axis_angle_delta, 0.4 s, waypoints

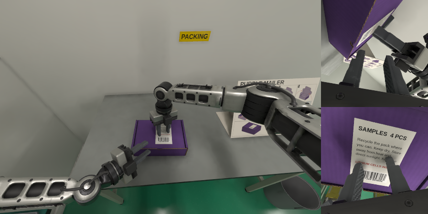R 426 -14 95, -20 0 -98, 42 -90 -8, 36. L 330 59 125, 70 -67 -26, 50 20 84, 31. Base. Head 0 45. Camera 120 0 563, 71 0 -71, 0 -100 0

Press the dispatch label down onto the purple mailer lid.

right position: -1.6 0.0 1.6; rotation: 0.37 0.91 0.17 0.4; gripper: 3.6
left position: -2.4 7.6 2.7; rotation: 0.82 0.44 0.37 0.1; gripper: 4.9
